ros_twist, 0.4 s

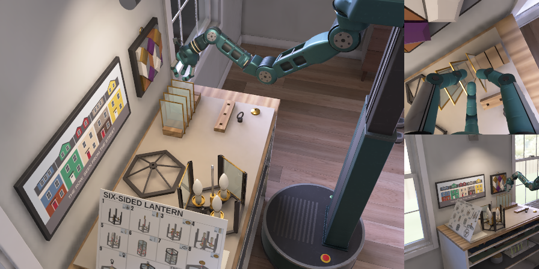R 705 -44 1056, 34 0 -94, -82 -50 -29, 21, tips 0 -19 152, 16 9 153, -16 9 153. Base. Camera 174 1265 2116, 23 -66 -71, -95 -30 -3

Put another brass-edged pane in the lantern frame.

twist: {linear: {x: 0.001, y: -0.008, z: -0.073}, angular: {x: 0.01, y: 0.00, z: 0.00}}
gripper: {position: 0.026}
thumb: {thumb_x: 0.000, thumb_y: -0.004, thumb_z: 0.001}
index: {index_x: 0.005, index_y: 0.003, index_z: 0.000}
middle: {middle_x: -0.007, middle_y: 0.006, middle_z: 0.000}
cmd_vel: {linear: {x: 0.000, y: 0.000}, angular: {z: 0.000}}
